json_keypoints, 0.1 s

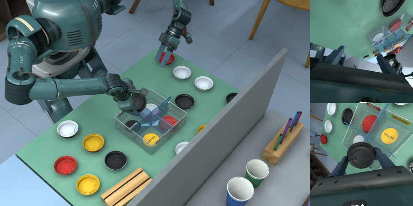R 429 -51 925, 2 52 -86, 67 -64 -37, 83. L 340 204 911, 0 -65 -76, 70 -54 47, 98. Base. Camera 1116 -802 2072, -41 52 -75, 76 65 3
{"right": {"points": [427.4, -113.3, 1028.0, 395.0, -18.4, 944.5, 463.9, -84.0, 906.2]}, "left": {"points": [339.5, 282.7, 1002.1, 381.3, 172.3, 939.0, 298.1, 235.9, 883.8]}, "base": [0.0, 0.0, 0.000]}

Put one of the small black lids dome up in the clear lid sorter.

{"right": {"points": [426.7, -91.0, 1027.9, 395.4, -21.0, 922.8, 461.4, -94.1, 902.5]}, "left": {"points": [314.3, 304.1, 998.3, 355.6, 213.7, 908.8, 272.1, 289.3, 872.2]}, "base": [-0.1, 0.0, 0.000]}
